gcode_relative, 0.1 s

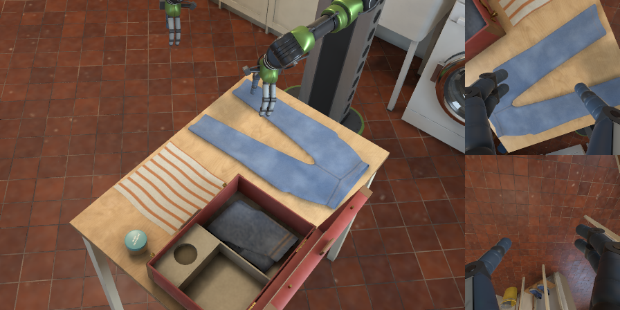R 552 -418 160, 13 -1 -99, 63 78 8, 94, tips 0 -56 146, 12 56 147, -12 56 147. L 682 55 207, 26 -1 -97, -61 -78 -15, 97, tips 0 57 145, 12 -57 147, -12 -57 147. Base. Camera 1653 581 1323, -52 -33 -79, -58 81 5

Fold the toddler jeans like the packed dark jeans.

T1 G91 G1 X5.3 Y8.8 Z2.9 A-0.2 B0.2 C3.9 S79.1
T1 M100 (thumb) 0.0 7.1 -0.8
T1 M100 (index) 0.0 -6.1 -0.7
T1 M100 (middle) 0.0 -6.1 -0.7
T2 G91 G1 X1.6 Y10.4 Z-1.0 A-1.1 B0.2 C3.9 S77.4
T2 M100 (thumb) 0.0 -9.3 0.0
T2 M100 (index) 0.0 7.1 0.0
T2 M100 (middle) 0.0 7.1 0.0
